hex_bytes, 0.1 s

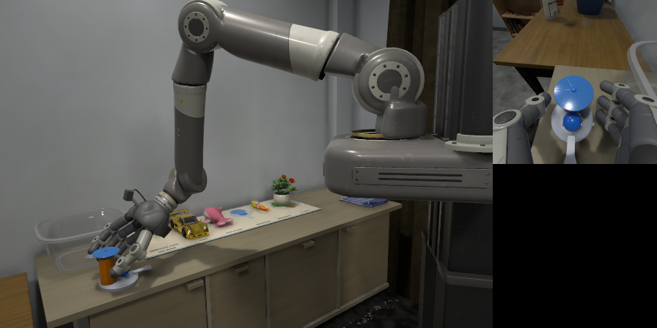R -340 360 782, -63 60 -48, -60 0 80, 86, tips 0 -56 176, 30 53 178, 0 53 178, -30 53 178. Base. Camera 421, -1 17 99, 100 4 0

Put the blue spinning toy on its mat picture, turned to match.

7F680A80A8008008006F1800800800800800800800800800800800800800800800
